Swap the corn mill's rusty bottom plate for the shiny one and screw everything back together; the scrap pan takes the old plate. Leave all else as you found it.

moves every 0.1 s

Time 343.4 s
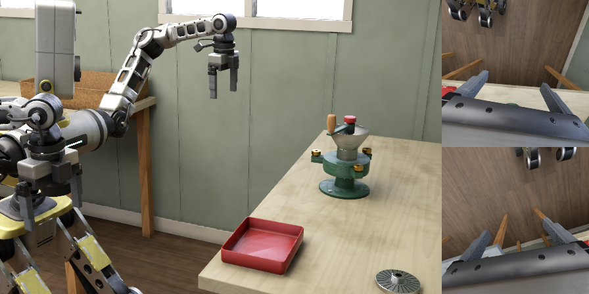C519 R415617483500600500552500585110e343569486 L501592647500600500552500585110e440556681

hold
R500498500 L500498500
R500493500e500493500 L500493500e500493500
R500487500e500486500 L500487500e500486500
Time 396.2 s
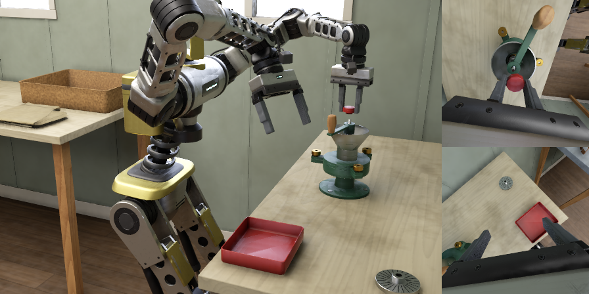C519 R538586535531586461422500438110e477520503 L592597616500600500413500550035e558540679

L509521545500512500500e491516534
L514527545501515500500e492518530
L518529542501516500500e494520524
L521532538500516500500e497525520
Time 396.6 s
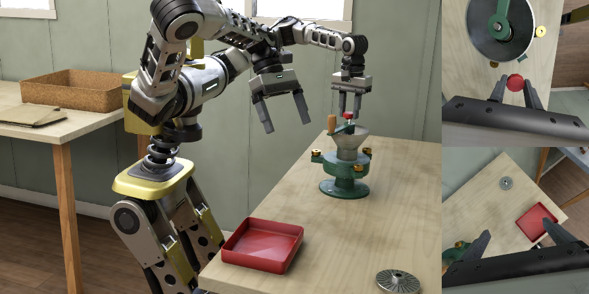C519 R538586535532586461422500438110e477519503 L598608635500600500426500567035e555548693

L524533535500516500500e500528515
L526535532500516500500e502523508
L527538528501517499500e504516501
L528540523501517499500
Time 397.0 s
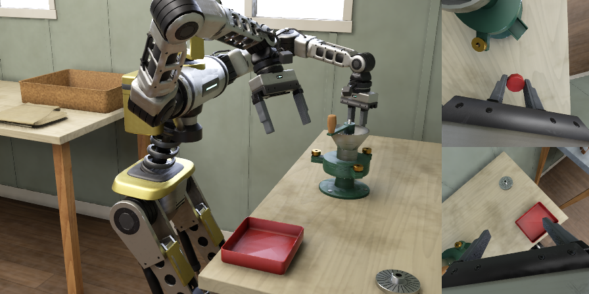C519 R538586535531586461422500438110e477519503 L608622648500600500442500581035e556559696

L527541520500516500500
L524544515500515500500
L519545510500512499500
L512541505500508499500
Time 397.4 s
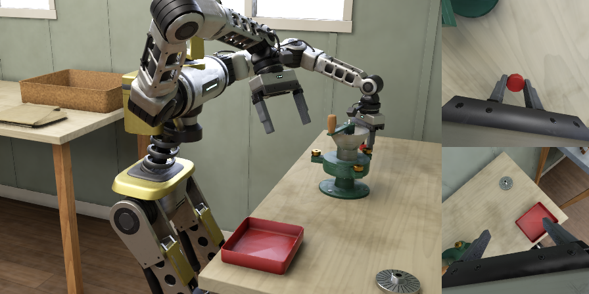C519 R538586535532586461422500438110e477519503 L620643657500600500464499593035e560567692

L506534502500504499500e507511490
L502524500500502499500
L500514499
L500506499
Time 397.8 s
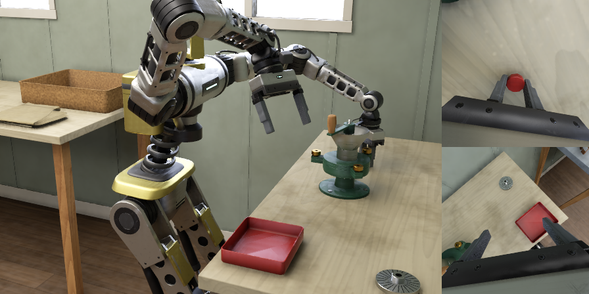C519 R538586535531586461422500438110e477519503 L621655657501600501468500595035e563571689

hold
L500501500
hold
L500501500500500500516
hold
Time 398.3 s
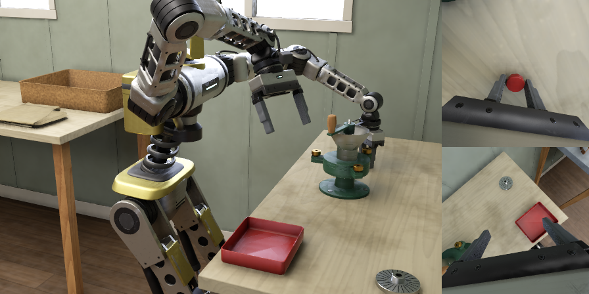C519 R538586535531586461422500438110e477519503 L621655657501600501468500595051e563571688

L500500500
hold
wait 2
L500492500
L499483499500502500500
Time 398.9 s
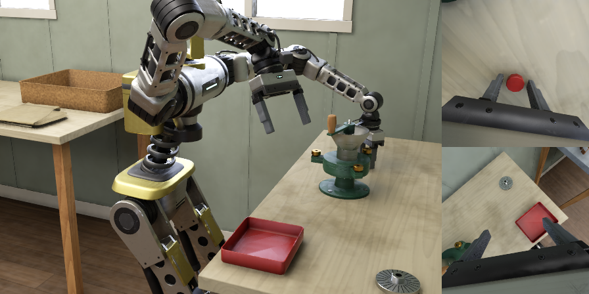C519 R538586535531586461422500438110e477519503 L621654657501600501468500595051e562571689

L497470495500509500500
L494460491500519501497
L491458485500531501500
L488462480500540501500e497484501
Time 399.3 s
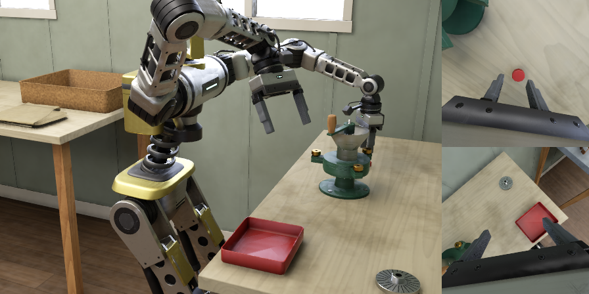C519 R538586535531586461422500438110e477519503 L619638653500600500497500600048e560565692

L486466479500544501500e498485499
L486469478500545501500e499486497
L485470477501545501500
L485471476501546501500
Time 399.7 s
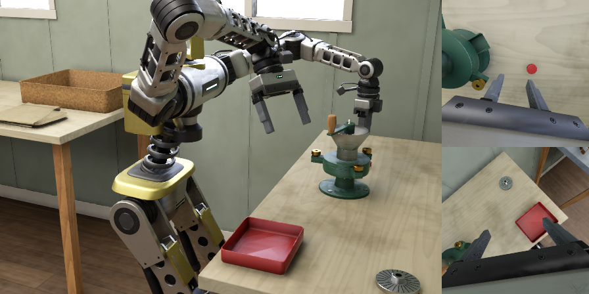C519 R538586535531586461422500438110e477519503 L612624643500600501561499579048e559559691

L485472475501546501500
L485473475501545501500
L484473474501545501500e502488490
L484474474501546501500e502487488
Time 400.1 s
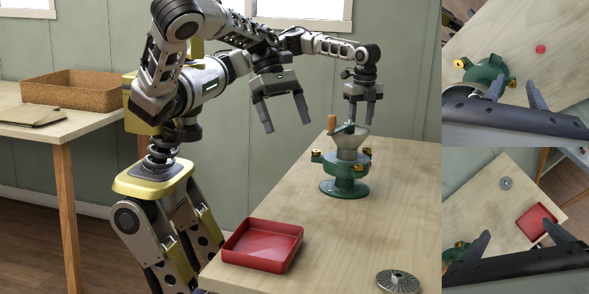C519 R538586535531586461422500438110e477519503 L605611632500600503598500521048e560555687

L484475473501546500500e503488487
L483476472500545500500e503489486
L481476469500543500500e503489484
L481479468501539500500e504490481
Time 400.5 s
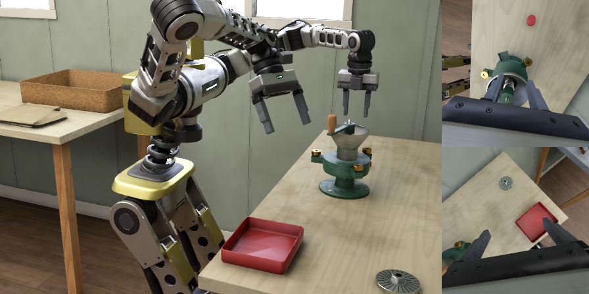C519 R538586535531586461422500438110e477520503 L598600619502600503589499454048e562550681

L483488471501527500500e504491482
L485501476500515500500e504497487
L492518486500507500500
L498529495
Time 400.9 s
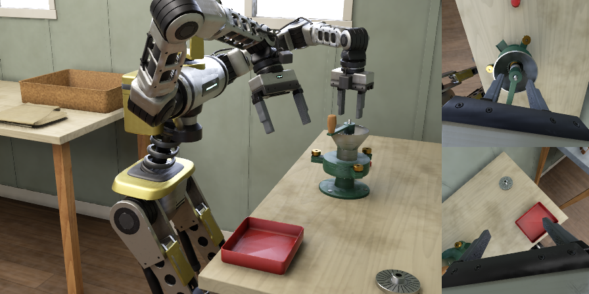C519 R538586535532586461422500438110e477519503 L592599609503600503572500431048e564548675

L500526500499500501500
L501516501
L500508500500500500500
L500504500500500500472
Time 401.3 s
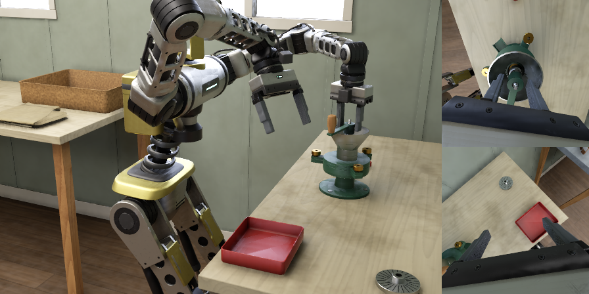C519 R538586535531586461422500438110e477519503 L592609609503600503572500430048e565552675

hold
hold
hold
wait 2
L500492500
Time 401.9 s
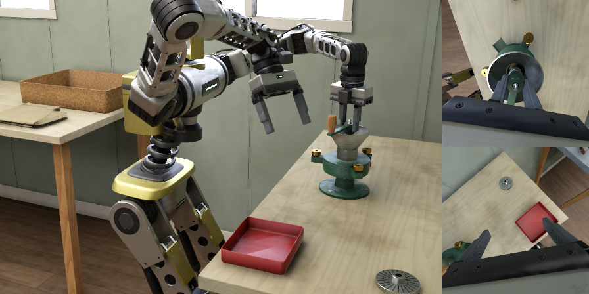C519 R538586535531586461422500438110e477519503 L592609609503600503572500430032e565552675

L500482500
L500471500e496487498
L502465501e495484497
L511469507500501500500
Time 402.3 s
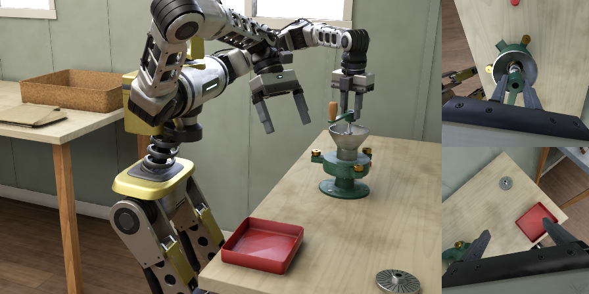C519 R538586535531586461422500438110e477519503 L592600609503600503572500430032e563547674

L521479514501502500500
L534491521501505499500
L543501526501509498500
L546509528501511498500
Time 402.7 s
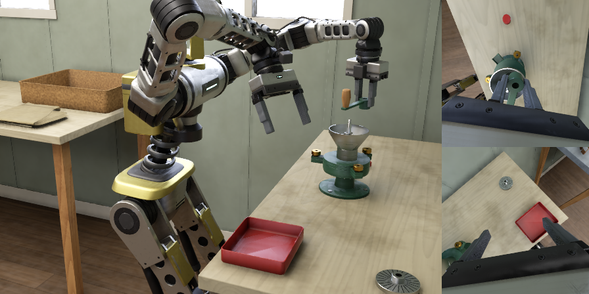C519 R538586535531586461422500438110e477519503 L603592616504600504567500426032e564548675

L546514528502513498500e503508498
L545519527502514497500
L543523525502515496500
L540530524501515496500
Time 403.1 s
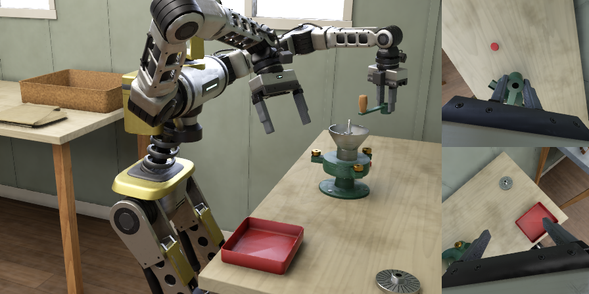C519 R538586535531586461422500438110e477519503 L626601630509599505548500413032e566553673

L537535521501515497500
L532540518501515497500
L527545515501514496500
L522549512501514496500e505523496
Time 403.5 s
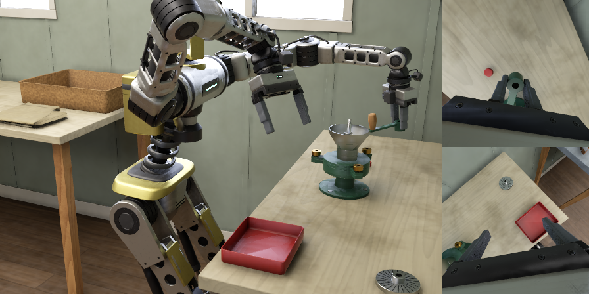C519 R538586535532586461422500438110e477519503 L640618638514599504528500404032e569563671

L517551509501514497500e503521495
L511552505500511497500
L507551503500508498500
L504545501500505499500
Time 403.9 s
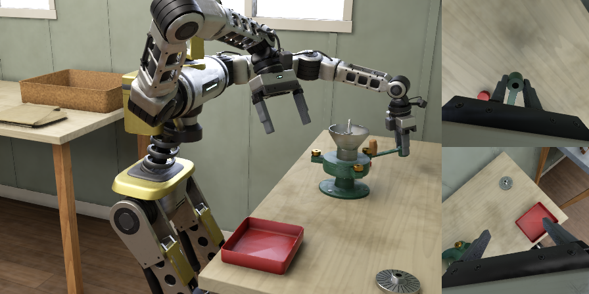C519 R538586535531586461422500438110e477519503 L646641642519598502512500401032e570574669

L501537499
L500525499500501500500
L500514500
L499506500
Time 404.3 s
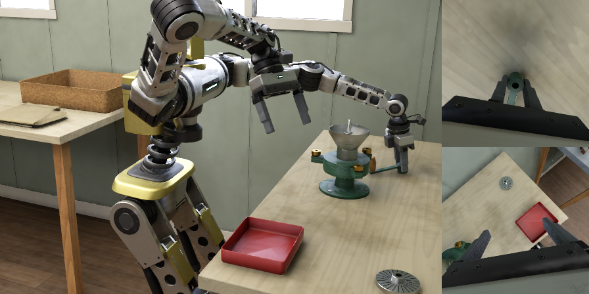C519 R538586535531586461422500438110e477519503 L646653642519598502509500400032e570581666

L499501500
hold
hold
L500500500500500500517
hold
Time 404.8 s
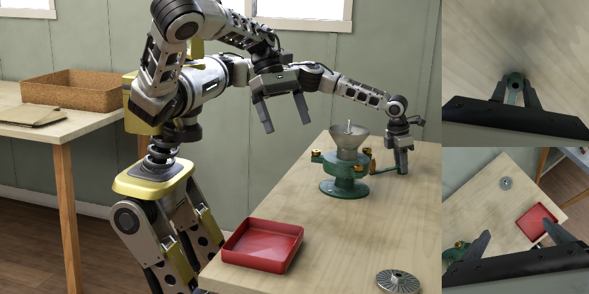C519 R538586535531586461422500438110e477519503 L646653642520598502509500400043e570581666

hold
hold
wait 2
L498492500
L496482499
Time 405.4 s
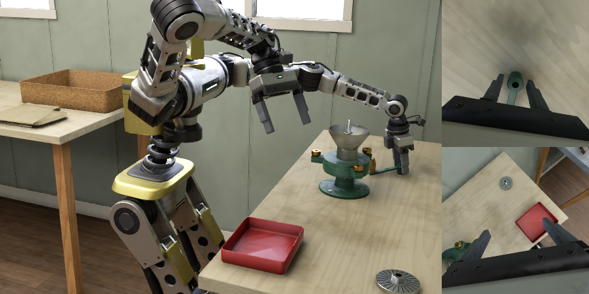C519 R538586535531586461422500438110e477519503 L646652641519598502509500400049e570580667

L493469496500501500500
Re500500500 L489459492500503501476e497474514
L484455485500506502500e496471511
L481457479500510502500
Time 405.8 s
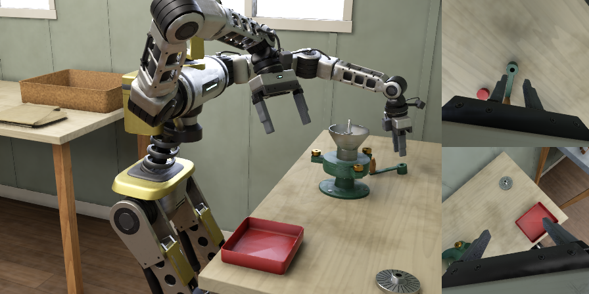C519 R538586535531586461422500438110e477520503 L641635638519598501504500400024e569570673

L478461475500514503500
L476464473500517504500
L474467472501517504500
L473469472501517504500
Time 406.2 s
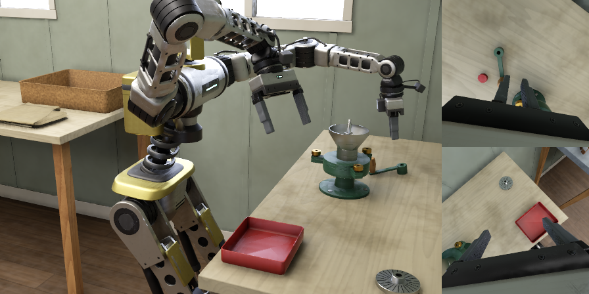C519 R538586535531586461422500438110e477520503 L630619626514599498480500402025e568562674

L470471473501517504500
L468472473501517504500e498483495
L467473475501518503500
L465475476501518503500
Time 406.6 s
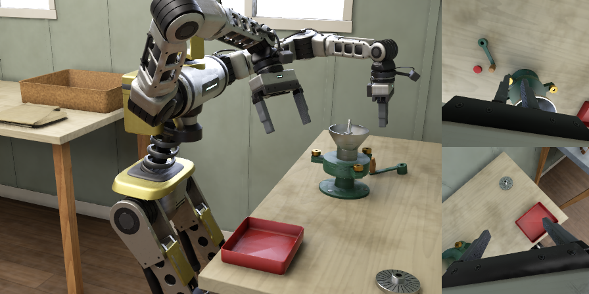C519 R538586535531586461422500438110e477519503 L616606614508600496455501411025e567556672

L462477478502517504500
L460479479502517504500
L457483481502517503500e497488496
L455488483502516503500e497489497
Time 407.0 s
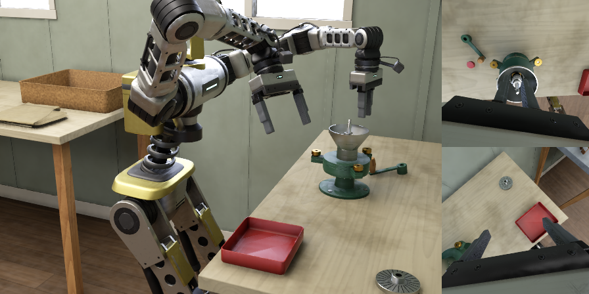C519 R538586535531586461422500438110e477519503 L598597605503600498433501426025e566551670

L456499487502513502500e498494499
L460511490501509502500
L473526495500505502500
L487534498500502501500
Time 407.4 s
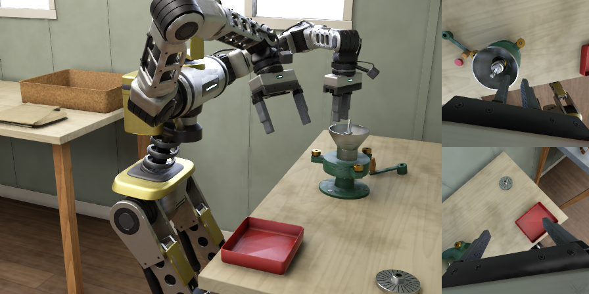C519 R538586535531586461422500438110e477520503 L582601600500600500422500437025e566551671

L496529500
L499517500
L500509500
L501504500
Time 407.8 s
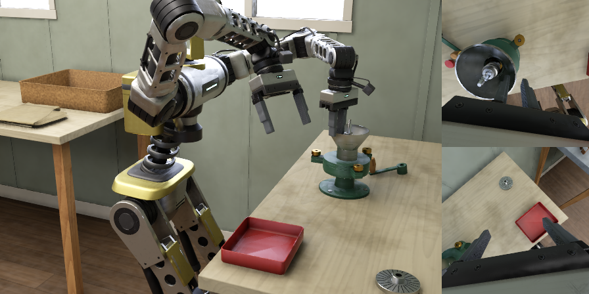C519 R538586535531586461422500438110e477520503 L581610600500600500422500437025e567555671

hold
L500500500
L500500500500500500476
hold
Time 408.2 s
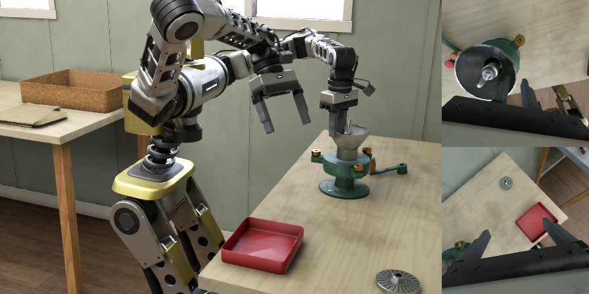C519 R538586535531586461422500438110e477520503 L581611600500600500422500437016e567555671

hold
hold
hold
hold
L499492500
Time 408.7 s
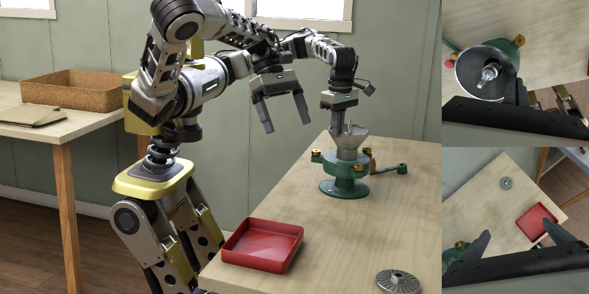C519 R538586535531586461422500438110e477520503 L581611600500600500422500437003e567555671

L499482500e497489500
L500467500e495482498
L500455500
L500449500
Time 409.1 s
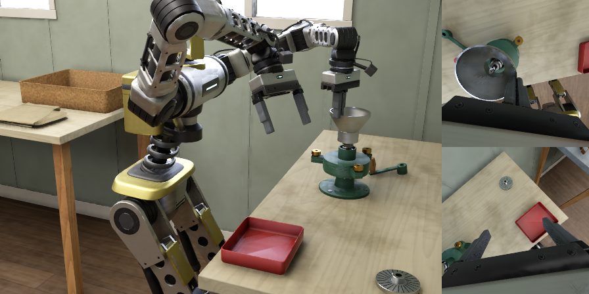C519 R538586535531586461422500438110e477519503 L581597600500600500422500437003e565549671

L500449500
L502452503e493480493
L505458507500499500500e492482497
L512474519500497500500e494491508
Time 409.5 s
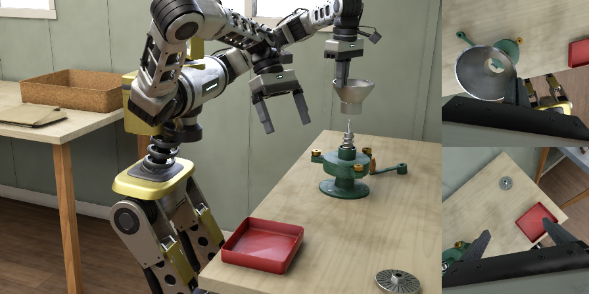C519 R538586535531586461422500438110e477519503 L582575603500600500423499436003e562541668

L519491530501494499500e496501517
L525506537500489499500e497509524
L526517539500485500500e497514527
L525523539501484500500e496515526
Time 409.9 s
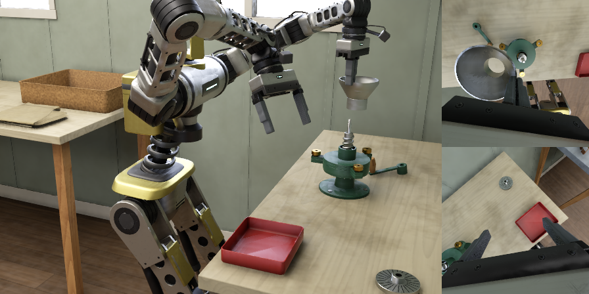C519 R538586535531586461422500438110e477519503 L593579619500600500436500423003e561544678

L524525537501483500500e496515523
L523527536500482500500e496516522
L523528535500482499500e495515520
L523528535501483499500e495515517
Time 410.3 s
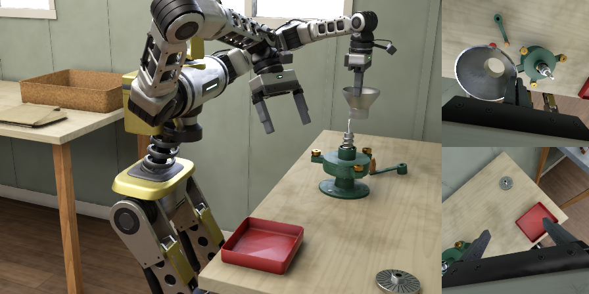C519 R538586535531586461422500438110e477519503 L603591635500600500459500409003e559551688

L523529534501483500500e496515514
L522530534500482500500e496513513
L522531533500482499500
L521531533501482499500
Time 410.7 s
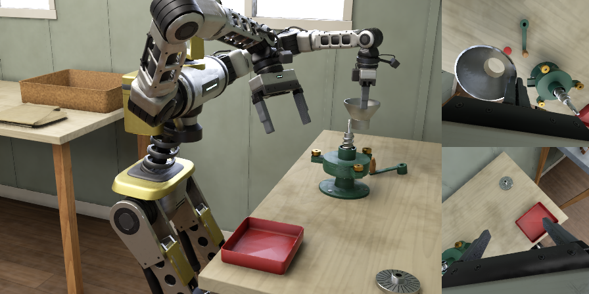C519 R538586535532586461422500438110e477520503 L613605650500600500485500401003e557558694

L521532533501483500500
L521533532500484500500
L521534531500485499500
L520535530501488499500
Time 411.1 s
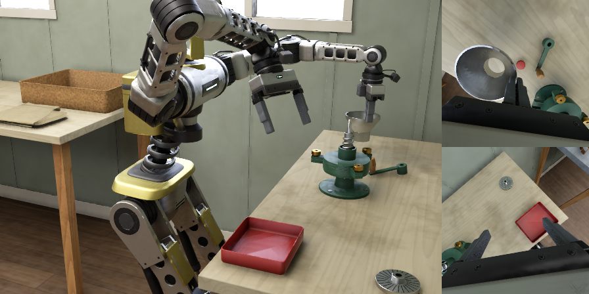C519 R538586535531586461422500438110e477520503 L621618663500600500507500400003e557564696

L517535527501492500500e504511496
L512533518500496500500e503509496
L506528509
L502520504
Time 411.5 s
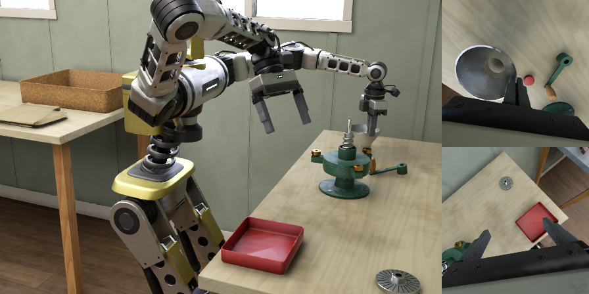C519 R538586535531586461422500438110e477519503 L627633671500600500515500401003e559569694

L501512501
L500505500
L500501499
hold
hold
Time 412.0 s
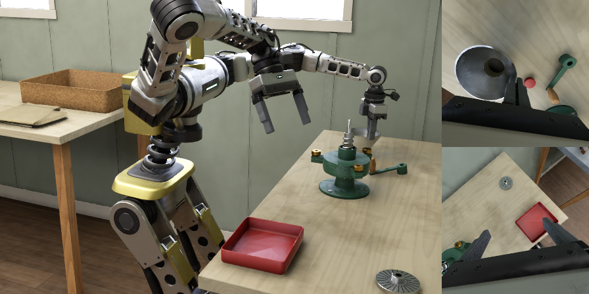C519 R538586535531586461422500438110e477519503 L627636672500600500515500401003e559570694

L500500500500499500521
hold
L500500500500500500500
hold
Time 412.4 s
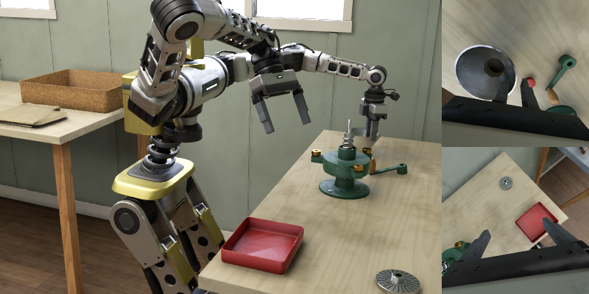C519 R538586535531586461422500438110e477519503 L627636672500600500515500401024e559570694

hold
hold
L499492500
L498482498500500500524
L495470490500502500500
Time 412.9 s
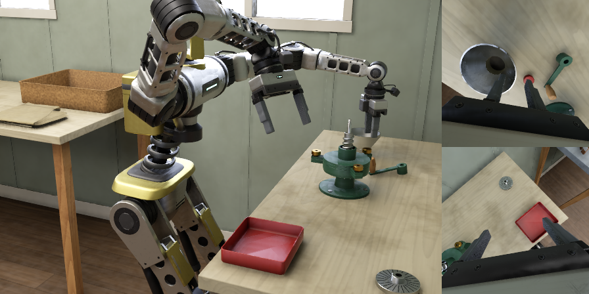C519 R538586535531586461422500438110e477519503 L626631671500600500515500401048e559569694

L490462481500504500500
L485459474500507500500e496482502
L483459470500511500500
L482461467500514500500
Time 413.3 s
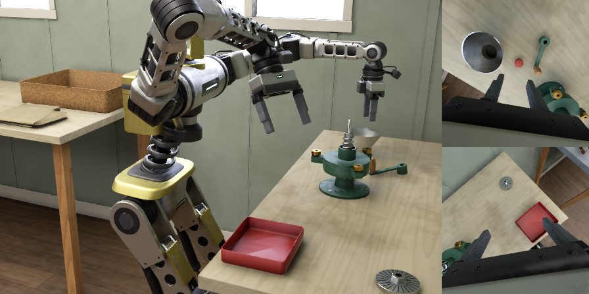C519 R538586535531586461422500438110e477519503 L620613659501600500501500400048e557562695

L481463466500516501500
L480464465500518501500
L479465464500518500500
L479466463500517500500e503482486
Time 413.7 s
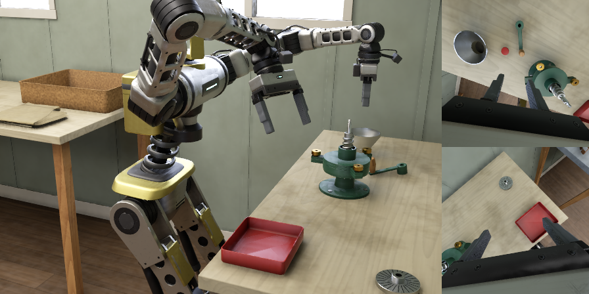C519 R538586535531586461422500438110e477519503 L611597643501600500475501403048e558556692

L479468462500517501500e504481483
L477471461500518501500e505484481
L476476459499518501500e505486480
L476486457499517500500e506489479
